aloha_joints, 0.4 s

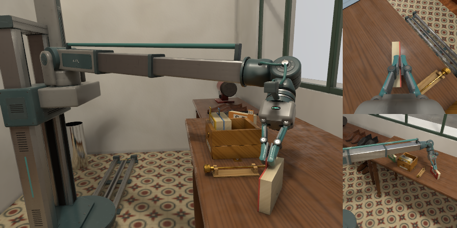R joints 35 85 260 291 -44 -86 -88, 789 -707 876, -39 -58 -72, -83 56 0, 3. Torso joints 630. Camera 596 -1184 1090, -2 97 -22, 100 1 -5
[0.608, 1.491, 0.260, 0.291, -0.770, -1.501, -1.528, 0.03, 0.630]

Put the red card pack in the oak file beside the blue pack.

[0.608, 1.503, 0.259, 0.290, -0.769, -1.510, -1.536, 0.00, 0.630]
